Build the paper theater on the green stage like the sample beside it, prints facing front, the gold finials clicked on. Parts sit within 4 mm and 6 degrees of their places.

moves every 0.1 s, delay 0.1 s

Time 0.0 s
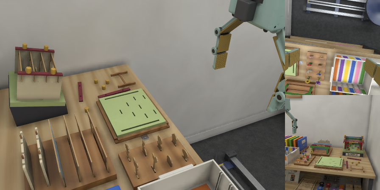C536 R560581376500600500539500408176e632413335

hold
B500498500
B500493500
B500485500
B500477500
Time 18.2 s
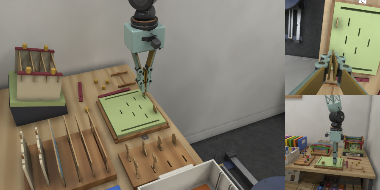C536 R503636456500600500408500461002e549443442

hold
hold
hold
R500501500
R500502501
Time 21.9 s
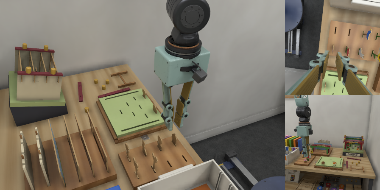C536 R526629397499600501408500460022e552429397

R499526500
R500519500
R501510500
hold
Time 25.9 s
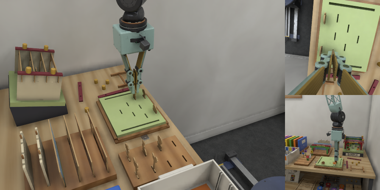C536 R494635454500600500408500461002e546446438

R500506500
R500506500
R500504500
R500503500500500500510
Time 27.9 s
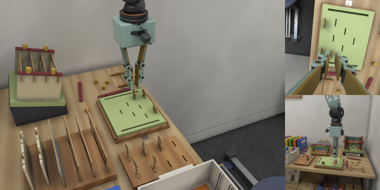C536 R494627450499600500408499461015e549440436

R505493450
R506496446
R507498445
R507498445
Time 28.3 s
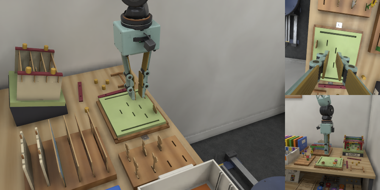C536 R497624428500600501408500461022e550434421

R507499445
R507500444
R507503445
R506505448
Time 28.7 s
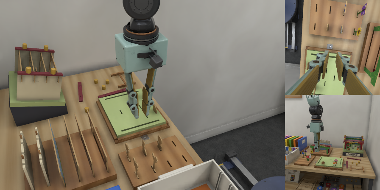C536 R500623404500600502408500461022e550432404

R505510456
R505515467
R503523482
R501528494
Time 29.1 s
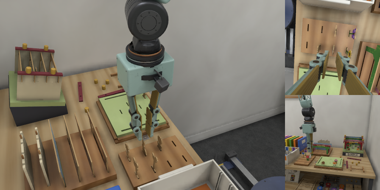C536 R502628387500600502408501461022e549434390

R500527500
R499520501
R500510500
hold
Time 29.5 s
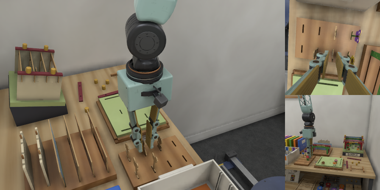C536 R502639386501600500408501461022e543443389

hold
hold
R500501500500500500478
hold
R500500500
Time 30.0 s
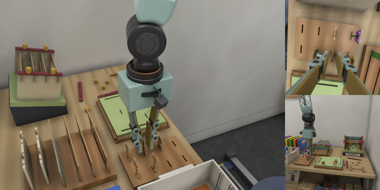C536 R502639386500600500408500461022e542443389

hold
hold
hold
R500499500
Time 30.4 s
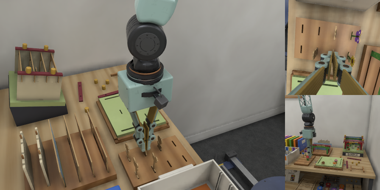C536 R502639386500600500408500461002e542443389

R500493500
R500486501
R500481505
R499481511
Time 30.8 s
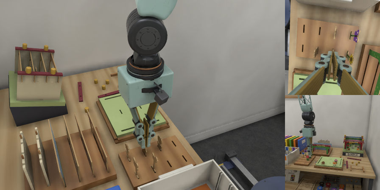C536 R502634386500600500408500461002e544441389

R499484523
R498487536
R497492545
R497494550
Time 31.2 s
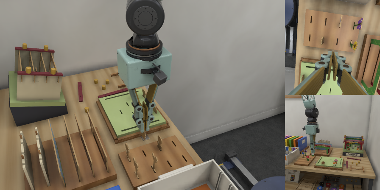C536 R501628398500600500408500461002e548435397

R498496551
R497498551
R497500551
R497502549
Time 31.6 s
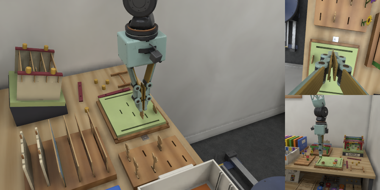C536 R500627421500600499408500461002e549435414

R498504543
R498507535
R499509524
R499511514
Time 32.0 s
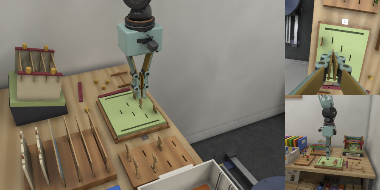C536 R499629438501600499408500461002e549437427

R499510507
R499508502
R500505500
hold
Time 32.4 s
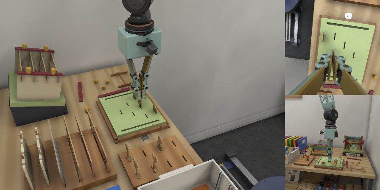C536 R499633441500600500408500461002e547441430

hold
hold
hold
R500502500
R500504500
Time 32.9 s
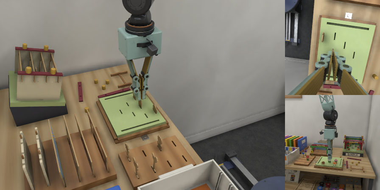C536 R499633441500600500408500461002e547441430

R500505500
R500505500
R500505500
R500505500
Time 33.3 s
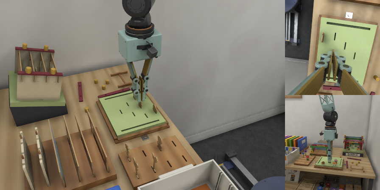C536 R499635441500600500408500461002e546443430

R500504500
R500503500500500500510
R500501500500500500509
hold
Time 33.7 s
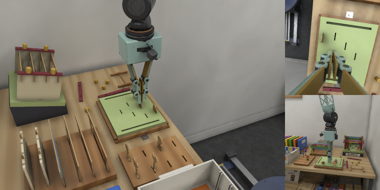C536 R499637441500600500408500461002e545444430

hold
hold
hold
hold
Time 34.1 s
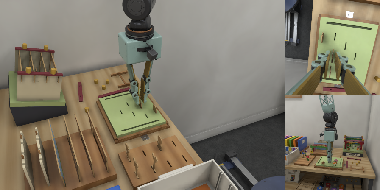C536 R499637441500600500408500461015e545444430

hold
hold
hold
hold
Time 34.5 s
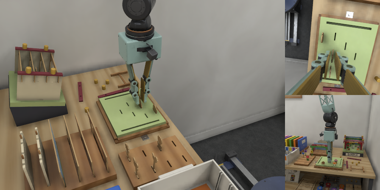C536 R499637441500600500408500461015e545444430

R500489500
R500477499
R501471495
R503476490500500500507
